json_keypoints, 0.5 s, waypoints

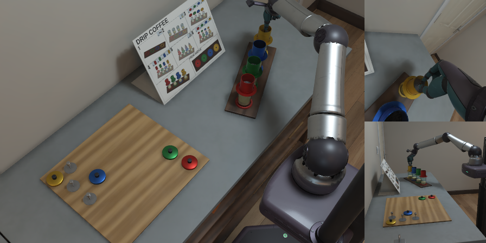R 588 -553 1035, 0 0 -100, 53 -85 0, 2, tips 16 34 124, 16 57 125, 7 45 63, -10 43 56, -22 42 51. Base. Camera -35 720 2180, 39 -46 -80, -76 -65 0
{"arm": {"points": [588.4, -553.4, 1155.1, 582.0, -543.5, 1035.2, 594.0, -562.5, 1035.1], "thumb": [15.7, 33.7, 124.1], "index": [15.9, 57.3, 125.3], "middle": [6.6, 45.2, 62.7], "ring": [-10.3, 42.6, 55.8], "little": [-22.0, 42.2, 50.6]}, "base": [0.0, 0.0, 0.000]}

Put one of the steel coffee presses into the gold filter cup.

{"arm": {"points": [588.5, -553.4, 1138.9, 583.4, -545.2, 1018.9, 594.0, -562.2, 1018.9], "thumb": [17.2, 44.9, 120.9], "index": [17.7, 46.7, 121.5], "middle": [6.5, 44.7, 62.8], "ring": [-10.5, 42.8, 55.8], "little": [-21.6, 42.2, 50.4]}, "base": [-0.1, -0.1, 0.000]}
